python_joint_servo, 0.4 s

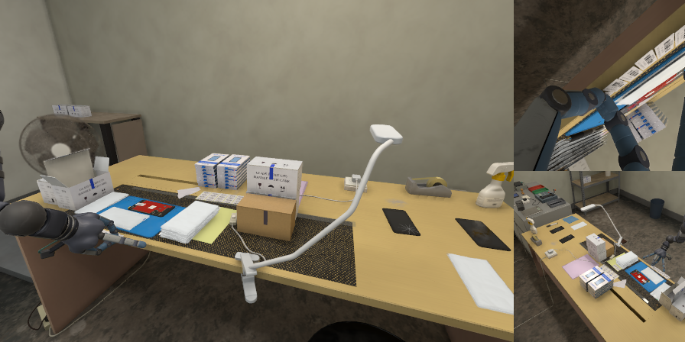R joints 137 -7 47 -69 -60 -83, 142 -120 7, 71 3 -70, 70 3 71, 0, tips 0 -4 144, 105 0 137, 0 5 146, -107 0 136. Torso joints 486. Base. Camera -292 -703 445, 89 29 -36, 31 -95 0
arm.servo_j([2.395, -0.114, 0.825, -1.197, -1.050, -1.451])
arm.gripper.move(0.000)
arm.move_thumb(0.000, -0.004, 0.144)
arm.move_index(0.105, 0.000, 0.137)
arm.move_middle(0.000, 0.005, 0.146)
arm.move_ring(-0.107, 0.000, 0.136)
torso.move(0.486)
base.move(0.000, 0.000, 0.000)

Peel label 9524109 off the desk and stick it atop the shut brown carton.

arm.servo_j([2.365, -0.145, 0.918, -1.276, -1.049, -1.328])
arm.move_thumb(0.000, 0.023, 0.122)
arm.move_index(0.101, 0.000, 0.140)
arm.move_middle(0.000, -0.036, 0.106)
arm.move_ring(-0.100, 0.000, 0.141)
